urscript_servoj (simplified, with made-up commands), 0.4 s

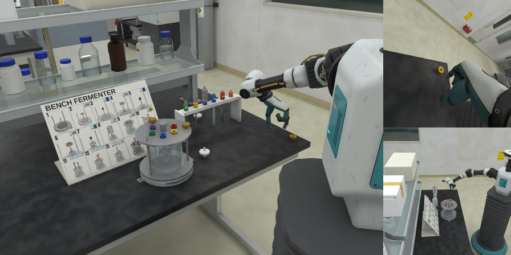R joints -17 71 63 66 -101 140, 109 -708 72, -3 18 -98, -98 -18 0, 28, tips 15 17 124, 15 76 125, 7 44 74, -10 40 66, -21 39 60. Torso joints 448. Base. Camera 216 544 710, 18 -87 -46, -98 -19 -4
servoj([-0.3001, 1.2471, 1.1039, 1.1561, -1.7711, 2.4458])
rq_move(179)
set_thumb([0.015, 0.017, 0.124])
set_index([0.015, 0.076, 0.125])
set_middle([0.007, 0.044, 0.074])
set_ring([-0.010, 0.040, 0.066])
set_little([-0.021, 0.039, 0.060])
set_torso([0.448])
set_base([0.000, 0.000, 0.0000])

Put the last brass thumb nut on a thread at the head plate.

servoj([-0.3749, 1.2510, 1.0060, 1.2559, -1.7071, 2.6687])
rq_move(180)
set_thumb([0.015, 0.016, 0.124])
set_index([0.015, 0.077, 0.125])
set_middle([0.007, 0.044, 0.073])
